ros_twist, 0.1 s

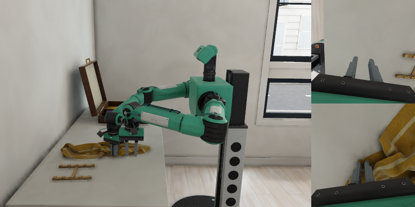R 607 233 14, 0 1 -100, 84 -54 -1, 9. L 492 480 134, 2 0 -100, 100 0 2, 28. Base. Camera 405 1667 686, -2 -97 -25, -100 1 2

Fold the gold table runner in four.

right_twist: {linear: {x: 0.000, y: 0.000, z: 0.000}, angular: {x: 0.02, y: 0.04, z: 0.01}}
right_gripper: {position: 0.009}
left_twist: {linear: {x: 0.000, y: 0.000, z: 0.000}, angular: {x: 0.00, y: 0.00, z: 0.00}}
left_gripper: {position: 0.028}
cmd_vel: {linear: {x: 0.000, y: 0.000}, angular: {z: 0.00}}
